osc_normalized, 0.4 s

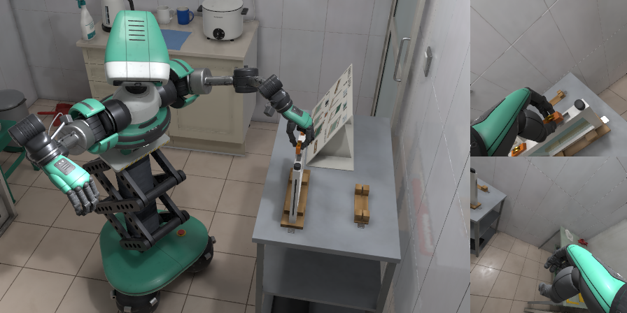R 530 -522 1214, 0 0 -100, 97 25 0, 30, tips 15 25 125, 21 69 125, 4 69 126, -13 70 121, -27 72 109. L 693 176 1081, 1 1 -100, -89 -45 -1, 9, tips 15 -35 124, 23 -59 125, 6 -59 125, -10 -42 56, -22 -42 51. Base. Camera 1409 -936 2049, -53 59 -61, 75 66 -1

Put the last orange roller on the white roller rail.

[0.000, 0.000, 0.000, 0.000, 0.000, 0.000, 0.39, 0.000, 0.000, 0.000, 0.000, 0.000, 0.000, 0.000, 0.000, 0.000, 0.000, 0.000, 0.000, 0.000, 0.000, 0.000, 0.036, -0.025, -0.025, 0.000, 0.001, 0.008, 1.00, 0.000, 0.000, 0.000, 0.000, 0.000, 0.000, 0.000, 0.000, 0.000, 0.000, 0.000, 0.000, 0.000, 0.000, 0.000, 0.000, 0.000, 0.000]
